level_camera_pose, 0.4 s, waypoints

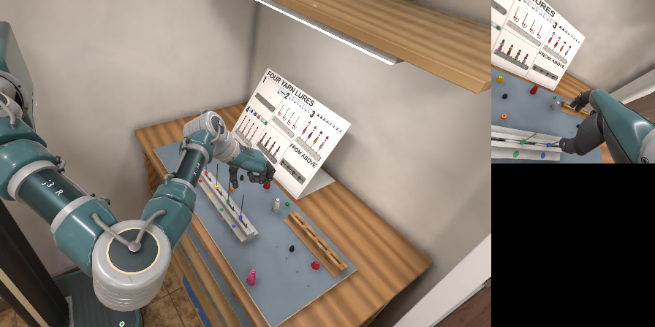R 65 570 579, 10 99 1, 95 -10 28, 64, tips 15 9 125, 24 88 126, 6 88 126, -10 41 66, -22 39 59. Camera 750, 6 66 75, 100 -10 0
R516642395510599501595490528064t500500500i500500500m500500500r500500500l500500500

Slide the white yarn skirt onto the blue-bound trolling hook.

R523650405506600500594494533046t500507500i500487500m500488500
